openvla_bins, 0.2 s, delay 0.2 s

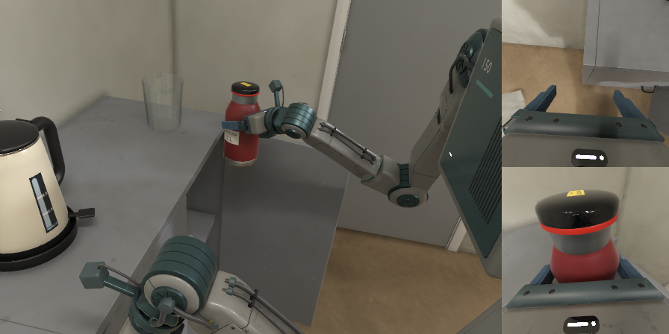R -28 -131 1083, -69 -10 72, 71 -31 63, 100. L -182 269 547, -49 70 52, 19 -49 85, 110. Camera 1429, 8 -85 -51

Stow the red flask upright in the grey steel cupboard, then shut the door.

127 140 135 128 128 128 208 128 141 136 128 128 128 255
